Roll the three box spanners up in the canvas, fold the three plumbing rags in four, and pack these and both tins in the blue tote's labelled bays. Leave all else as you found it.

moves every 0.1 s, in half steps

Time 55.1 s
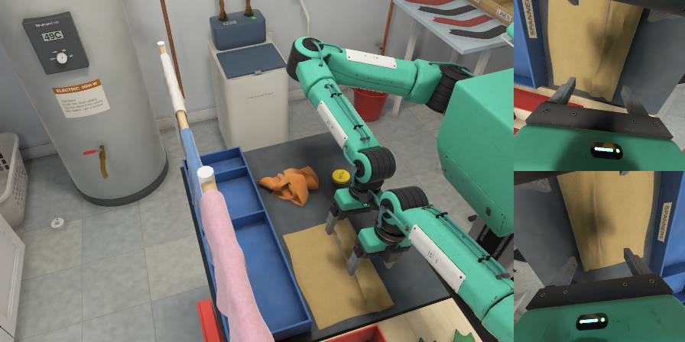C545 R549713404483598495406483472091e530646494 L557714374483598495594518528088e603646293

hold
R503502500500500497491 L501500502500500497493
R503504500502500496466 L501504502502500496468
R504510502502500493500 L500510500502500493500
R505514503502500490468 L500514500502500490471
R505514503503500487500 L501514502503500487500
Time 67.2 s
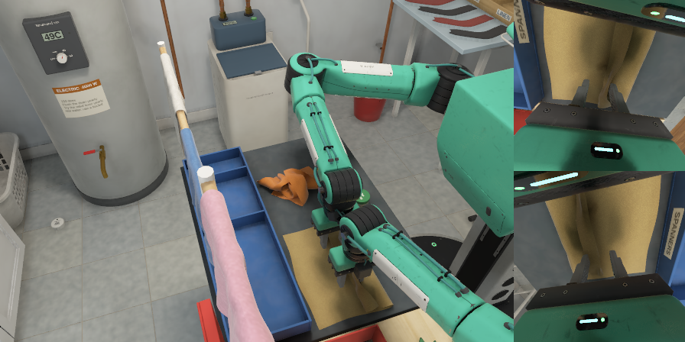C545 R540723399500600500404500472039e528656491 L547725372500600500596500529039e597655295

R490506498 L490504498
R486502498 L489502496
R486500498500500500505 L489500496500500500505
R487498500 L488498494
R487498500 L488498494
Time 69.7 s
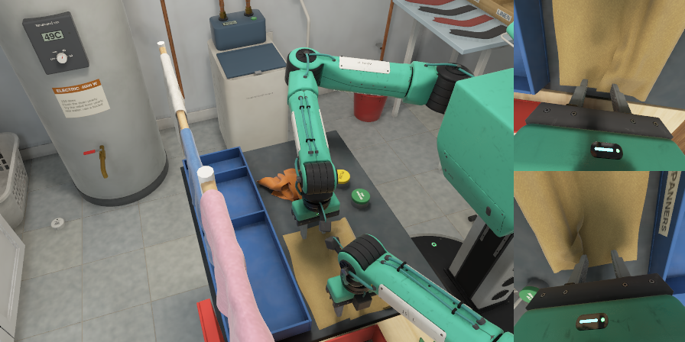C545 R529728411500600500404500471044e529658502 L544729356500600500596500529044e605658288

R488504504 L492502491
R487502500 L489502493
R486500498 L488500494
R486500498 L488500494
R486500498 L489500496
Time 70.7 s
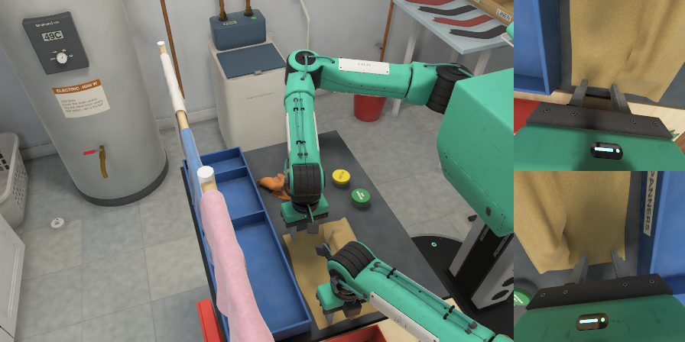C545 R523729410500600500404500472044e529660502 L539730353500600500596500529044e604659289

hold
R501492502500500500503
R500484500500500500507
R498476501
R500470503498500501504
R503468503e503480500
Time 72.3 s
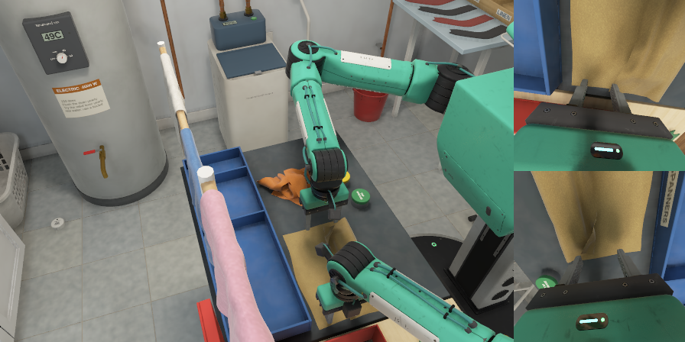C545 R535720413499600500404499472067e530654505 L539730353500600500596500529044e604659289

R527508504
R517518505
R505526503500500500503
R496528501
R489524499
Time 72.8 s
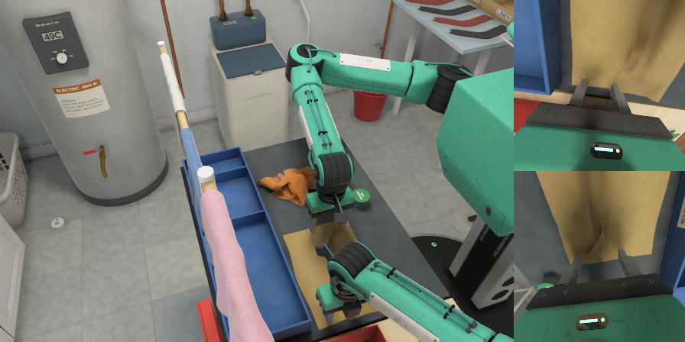C545 R538725413500600500404500472070e529657505 L539730353500600500596500529044e604659289

R482512497
R475504494e499498493
R471500495
R471500495
R471500495
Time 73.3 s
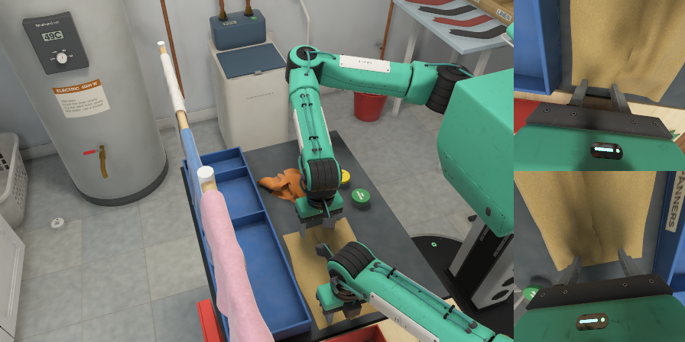C545 R531727412500600500404500472070e529658504 L539730353500600500596500529044e604659289

R472500497
R472502497
R472504497
R472504500
R472502500
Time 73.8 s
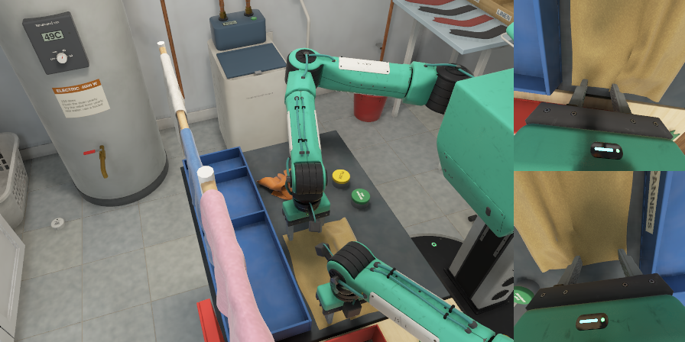C545 R523728411500600500404500472070e529659503 L539730353500600500596500529044e604659289

R477502500
R484500500
R493500501
hold
R501498502
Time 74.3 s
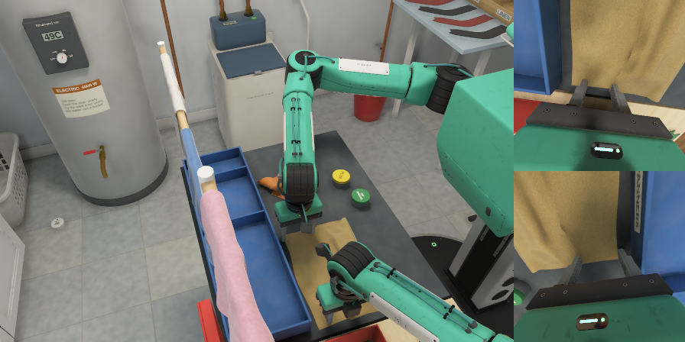C545 R519729411499600500404499472070e529660502 L539730353500600500596500529044e604659289

hold
L501498502500500500505
R503492500 L503492500
R503482500500500500509 L503482500500500500514
R504466499 L503466503
R509456498500500500511e502476496 L506456508501500502511
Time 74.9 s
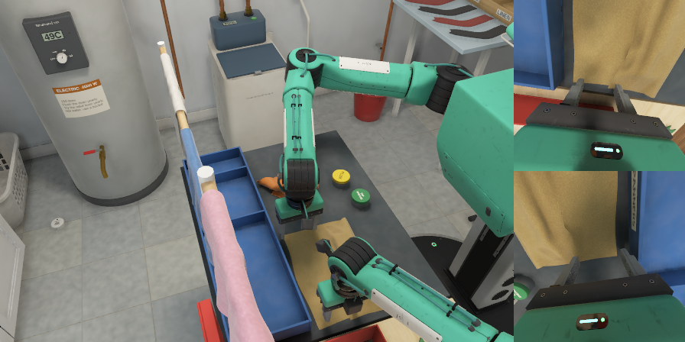C545 R519725411499600500404500472079e529658503 L539727353500600500596500529058e605657289

R523462494 L515464519
R538478490500500500506 L524478527500500500509
R548492487 L528490534
R551498487500500500505 L529496539500500500509
R553500486 L530500540e486492514
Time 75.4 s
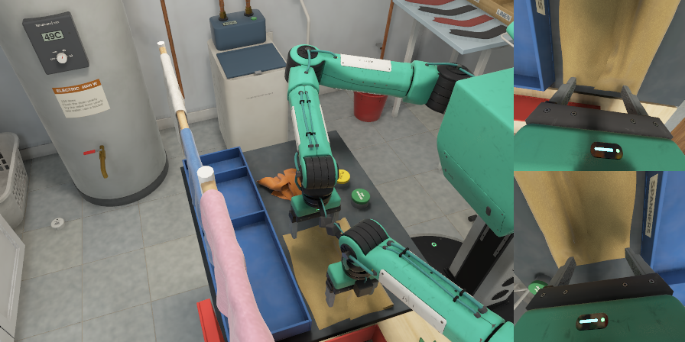C545 R530720407499600500404499472096e529655500 L545721361500600500596500529087e604655290

R553498486500500500505 L530500537500500500509
R551498487e499492480 L530498537
R551500487500500500505 L530498537500500500510
R550504485 L527504537
R547510488 L525512534
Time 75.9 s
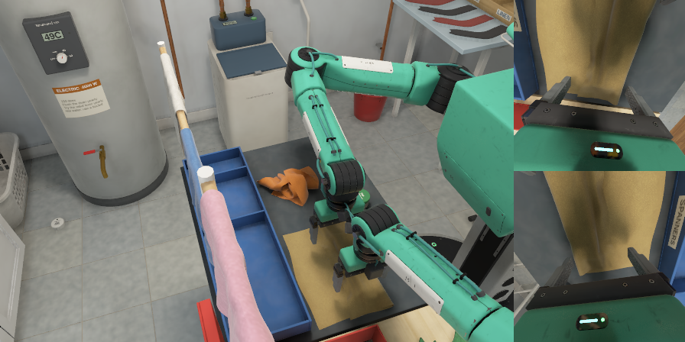C545 R543721404499600500404499472106e529653495 L553722371499600500596501529106e601653293

R531526493 L519526523
R516540497 L510538512
R504536499 L504536505
R503522500 L501522502
R501508502 L503508500
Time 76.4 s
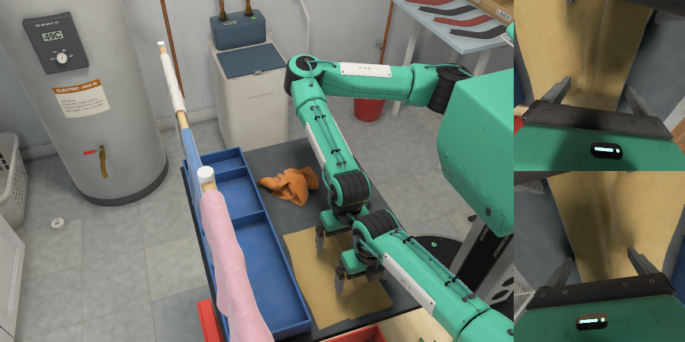C545 R546729403500600500404500472106e528658492 L554730373500600500596500529106e599657294

hold
L501498502
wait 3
R503500500 L501500502
R503502500 L501502502
R501504502 L503504500
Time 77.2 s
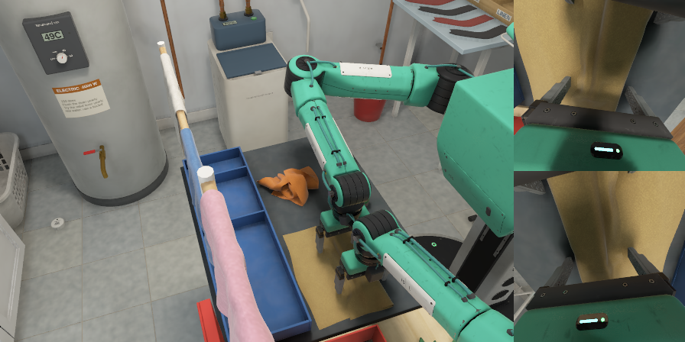C545 R546729403500600500404500472106e528658492 L554730373500600500596500529106e599658294

R501504502 L503504500
R501504502 L501504502
L501504502
R501502502
hold
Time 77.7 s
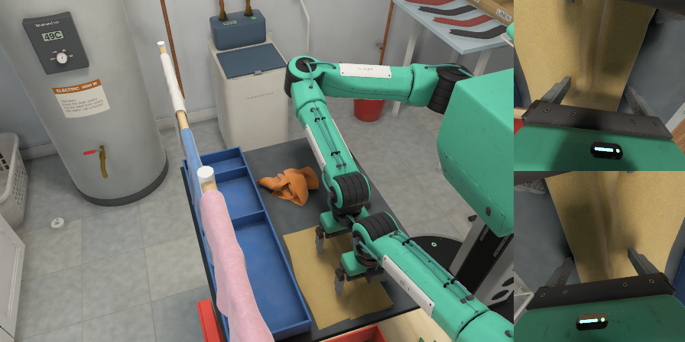C545 R546730403500600500404500472106e528659492 L554732373500600500596500529106e598659294

hold
hold
R503498500500500500497 L504498502500500500497
R504498502500500500497 L504498502500500500497
R507498502500500500497 L505498503500500500497
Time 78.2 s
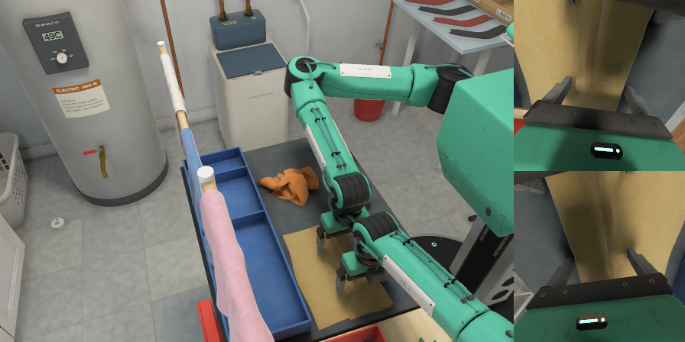C545 R547731403500600500404500472100e528659492 L555732373500600500596500529100e599659294

R507498502 L507498502
R507498502500500500497 L507498502500500500497
hold
R505498503500500500497 L504498502500500500497
R505498503 L507498502
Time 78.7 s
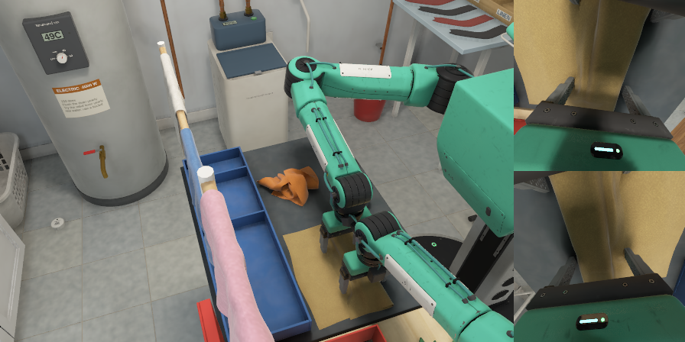C545 R548730403500600500404500472094e528659492 L556732374500600500596500529094e599659293

R507498502500500500497 L507498502500500500497
R507498502 L505498503
R507498502500498500497 L505500503500500500497
L507500502
R504498502498500501497 L507498502500500500497
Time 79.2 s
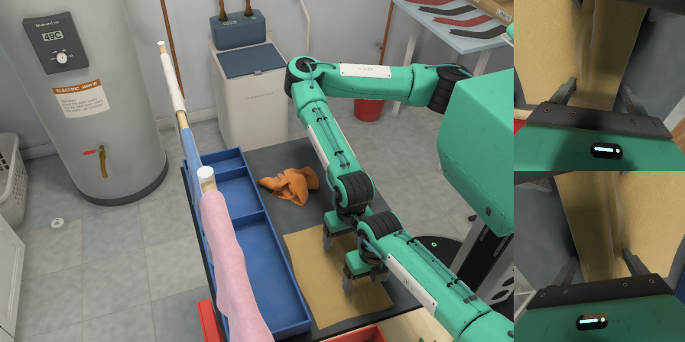C545 R549730404500600500404500471085e528659492 L557732374500600500596500529085e599659293

R505500503
R504500502500500500497e500494497 L504498502500500500497
hold
R503498500500500500497 L503500500500500500497
hold
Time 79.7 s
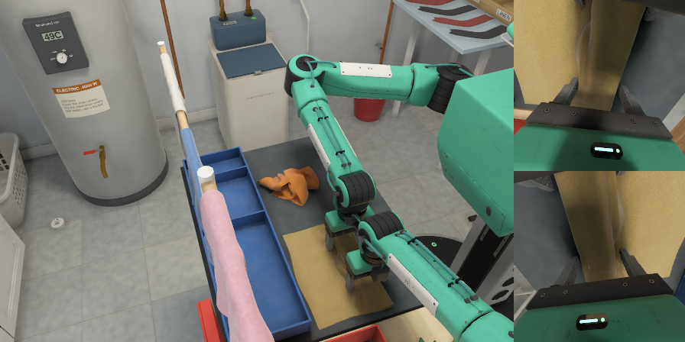C545 R550731404500600500404500471079e528658492 L558732374500600500596500529079e599659293

R501498502500500500497 L501498502498500501497
hold
R501498502500500500497 L501498502500500500497
hold
R503498500500500500497 L500498500500500500497
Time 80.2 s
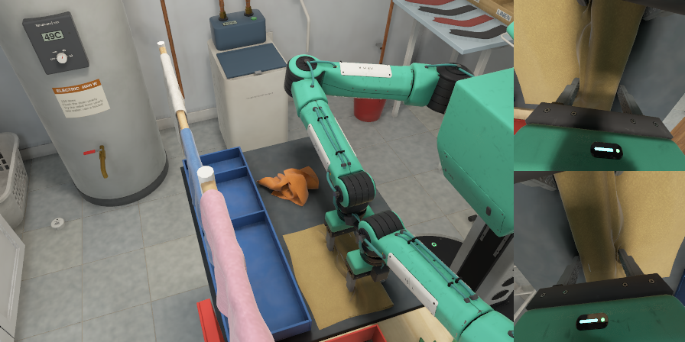C545 R550731404500600500404500471070e528658492 L558732374500600500596500529070e599658293

hold
R501498502500500500497 L501498502500500500497
hold
R500498500500500500497 L501498502500500500497
hold
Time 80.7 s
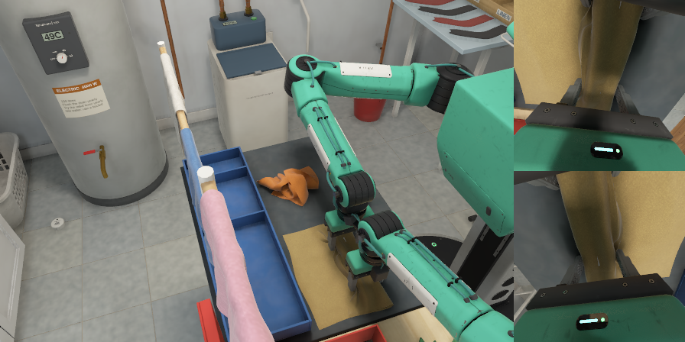C545 R550730404500600500404500471064e528658492 L558732374500600500596500529064e599658293

R503498500498500501497 L503498500500500500497
hold
R501498502500500500497 L501498502500500500497
hold
hold
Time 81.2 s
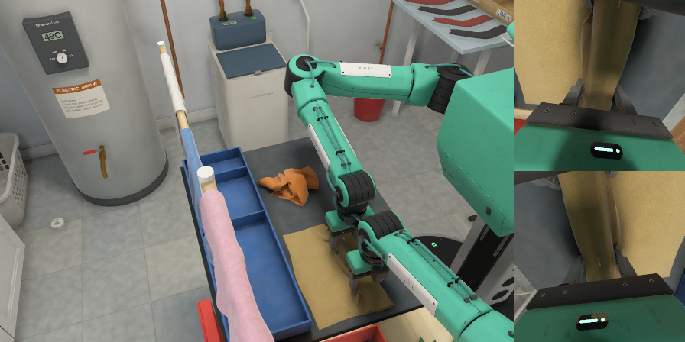C545 R550730404500600500404500471058e528658492 L558732374500600500596500529059e599658293

L501498502498500501497
hold
L501498502500500500500
R501500502500500500497 L501498502500500500497
R501500502500500500497 L501500502500500500497
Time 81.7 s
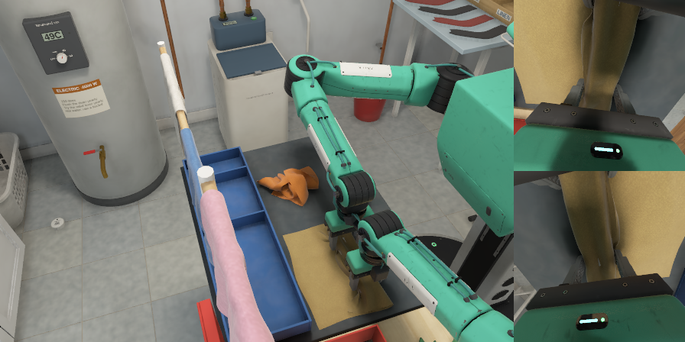C545 R550730404500600500404500471057e528658492 L558732374500600500596500529056e599658293

R501498502500500500497 L501500502500500500497
R501498502500500500497
R503498500500500500497 L503498500500500500497
hold
R503498500500500500497 L501498502500500500497
R501498502500500500497 L501498502500500500497
R501498502500500500497 L501498502500500500497
R501498502498500501497 L501498502501500502497
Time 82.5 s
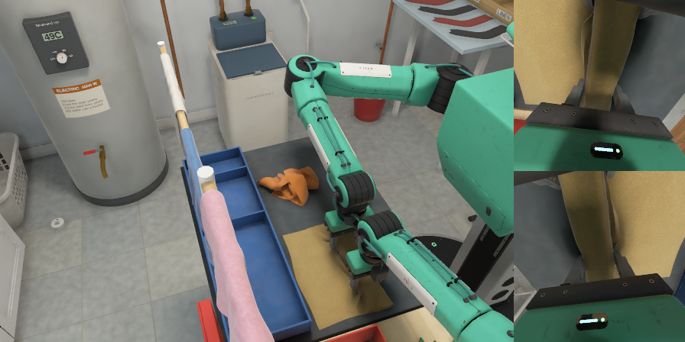C545 R550731404500600500404500472054e528658492 L558732374500600500596500529054e599659293

R501498502498500501497 L501498502500500503497
R503498500500500500497 L501498502498500501497
hold
L500498500500500500497
R504496502500498500497 L503496500500500500497
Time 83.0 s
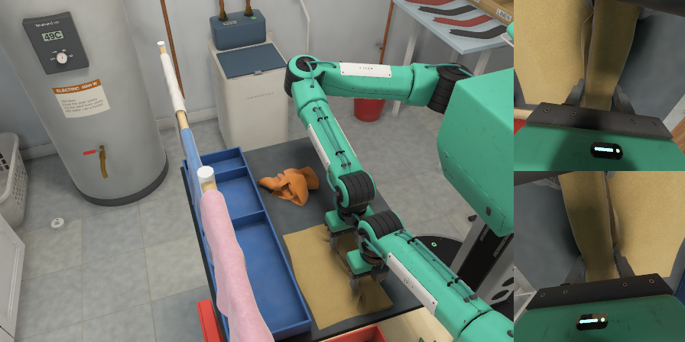C545 R550731404500600500404500472054e528658492 L558732374500600500596500529054e599659293

R507496502500498500497 L507496502500500500497e502492499
R511494504 L511494504
R514492504 L514492504
R515494506500500500497 L514494504500500500497
R515496506500500500497 L515496506500500500497
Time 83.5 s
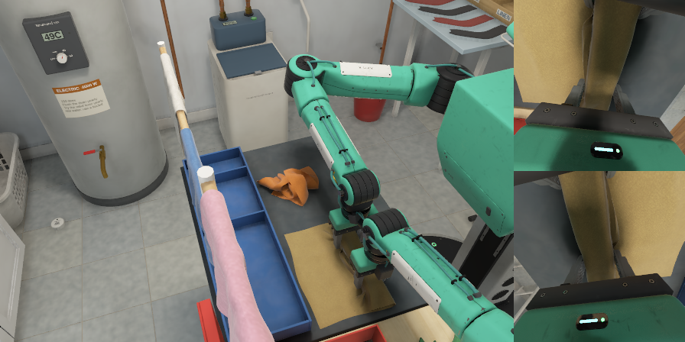C545 R552730404500600500404500472054e528658492 L560731375500600500596500529054e599657293

R518496506500500500497 L517496505500500500497
R518496506500498500497 L517496505500500500497
R517498505500498500497 L517498505500500500497
R515500506 L515500506
R512502506500500500497 L511500504500500500497
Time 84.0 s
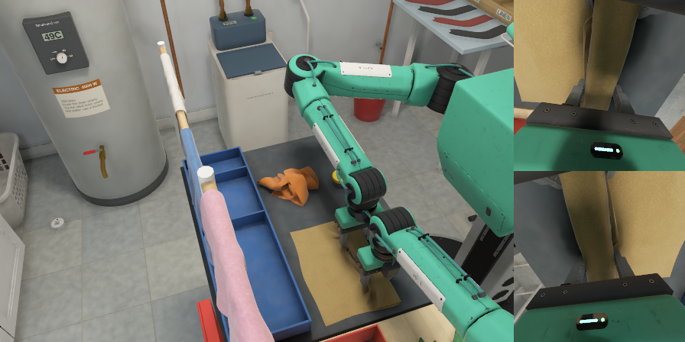C545 R556730406500600500404500471053e528658492 L564731376500600500596500529053e600657293

R508500504 L508500504
L504500502500500500497
R504500502500500500497
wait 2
R501498502
hold
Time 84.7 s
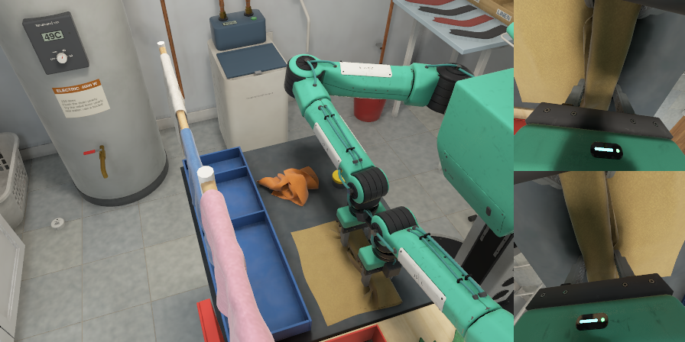C545 R557730406499600500404499472053e528658492 L565731376500600500596500528053e600657293

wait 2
R501498502500500500497
R501498502500500500497
R501498502500500500497
R501498502500500500497 L503500500
R501498502500498500506 L503500500500498500510
R501498502500500500500 L503500500500498500506
L501500502500500500504
hold
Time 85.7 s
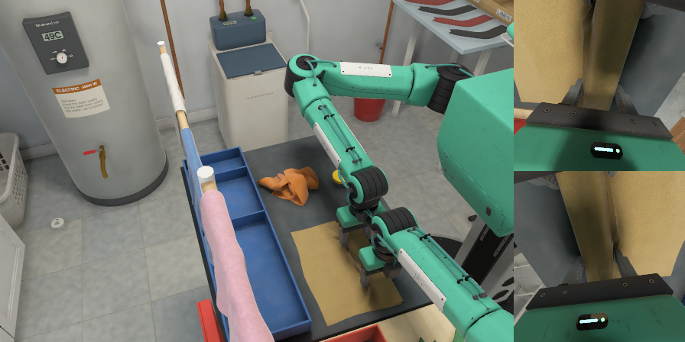C545 R557730406499600500404499472059e528658493 L565732376500600500596500529061e600658293

hold
R503496500 L501494502
R503492500500498500503 L501488502
R503478500 L503476500
R501462502500500500497 L503462500
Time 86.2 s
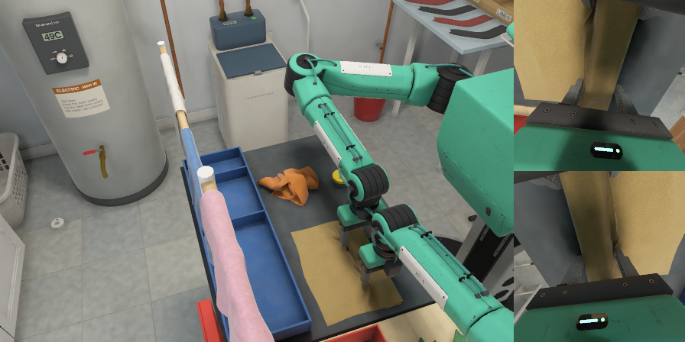C545 R557727406499600500404499471062e528657493 L565728376500600500596500529061e600656293

R496456498 L497456500
R486458496 L487458497500500500496
R474470493 L474470493
R464484490500500500497 L463486489500500500497
R457494488500500500497 L457494488
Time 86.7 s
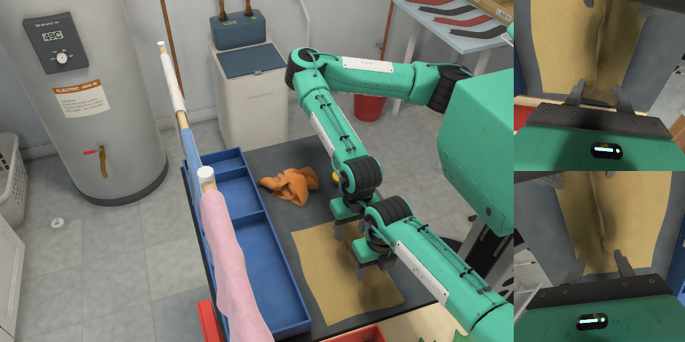C545 R552719404499600500404499471056e529653493 L559721375500600500596500529054e601653293

R457498488500500500497 L457498488498500501496e491500508
R457500488 L457500488e491498508
R458502490500500500497 L457500488500500500497e489502509
R457504488 L457502488
R457504488500500500497e500502490 L457504488500500500496
